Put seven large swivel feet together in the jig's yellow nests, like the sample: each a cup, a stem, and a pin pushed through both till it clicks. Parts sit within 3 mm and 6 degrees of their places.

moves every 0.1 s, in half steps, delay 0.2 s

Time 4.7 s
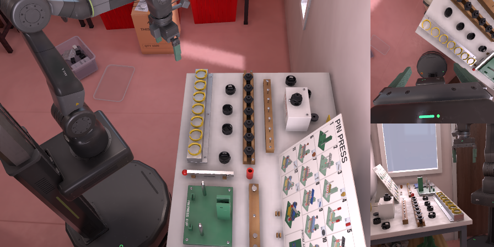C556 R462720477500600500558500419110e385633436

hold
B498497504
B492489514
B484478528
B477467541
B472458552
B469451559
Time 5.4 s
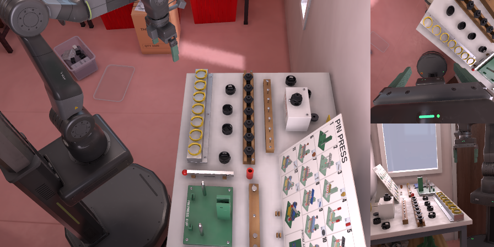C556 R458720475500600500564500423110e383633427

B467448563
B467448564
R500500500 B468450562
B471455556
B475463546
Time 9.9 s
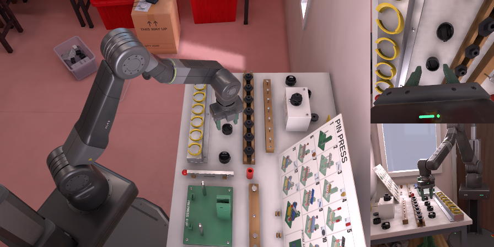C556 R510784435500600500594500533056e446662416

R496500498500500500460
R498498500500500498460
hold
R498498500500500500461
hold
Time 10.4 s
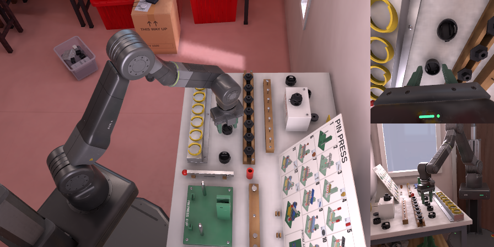C556 R510786435500600500594500533039e447662416

R498494498
R496476498
R494456500500506500500
R488444502500520500500
R480442505500538500500
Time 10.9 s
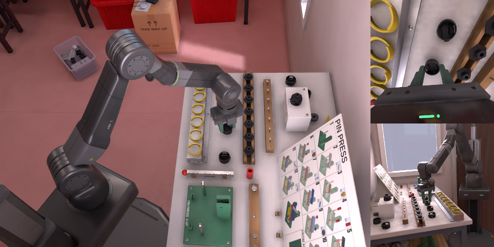C556 R510783435500600500595500533039e445660415

R472454505500558500500
R466472507500572500500
R462482507500580500500
R460486507500582500500
R460488507500582500500
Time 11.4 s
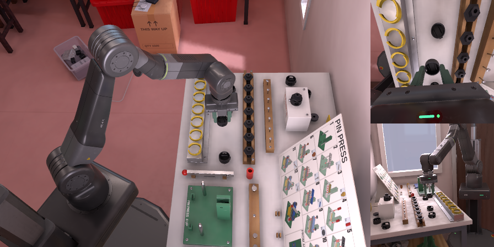C556 R503772437500600500599500484039e436653412

R460488507500582500500
R460488505500582500500
R462488507500582500500
R462488507500582502500
R460488507502582502500
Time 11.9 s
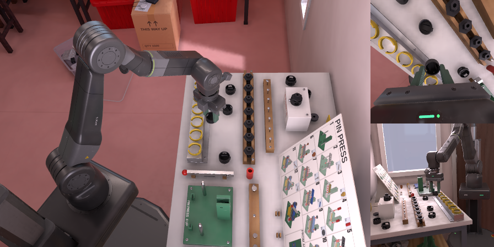C556 R493769439500600500560499420039e429649412

R460488507502582500500
R462492505500580500500
R468502505500568500500
R474516505500554500500
R484524503500534500500
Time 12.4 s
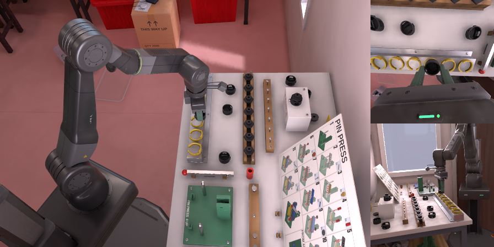C556 R484767441500600500490500401039e422646410

R492524500500516500500
R496514500
R498504500
hold
hold
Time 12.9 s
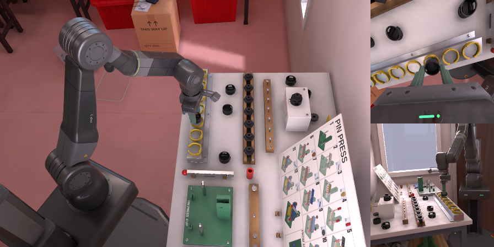C556 R481772441500600500468500405039e423647413

R498508500
R498516502
R502514500
R504510498
R500512498
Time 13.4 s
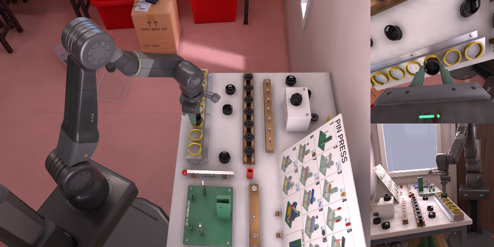C556 R481775441500600500469500405039e425648414

R498514498
R498508498
hold
hold
hold
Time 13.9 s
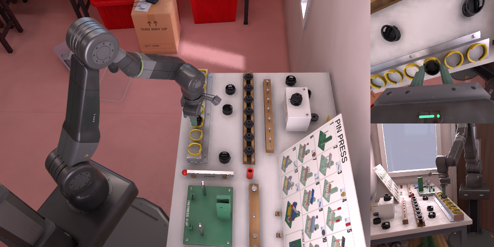C556 R481777441500600500469500405039e426649415

hold
R498500498
hold
hold
R498500498500500500510
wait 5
R498490496
R500474492
R509458474500498498508
